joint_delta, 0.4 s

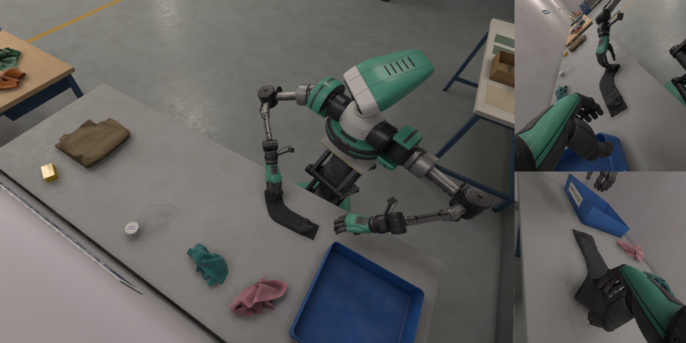R joints 50 62 -59 122 72 -46 -8, 437 -100 44, 8 12 -99, 51 85 14, 46, tips 15 16 124, 21 78 125, 4 77 125, -13 78 122, -27 79 109. L joints 117 89 -104 119 116 -65 -41, 408 273 173, 1 0 -100, -39 92 0, 52, tips 15 -13 124, 21 -81 125, 4 -81 125, -13 -81 121, -27 -83 109. Torso joints 241. Base. Camera 991 308 1161, -41 -40 -82, -75 66 5

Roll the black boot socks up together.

R486489486481478505494499t500500500i500499500m500500500r500500500l500500500 L500500500500500500500499t500500500i500500500m500499500r500501500l500500500
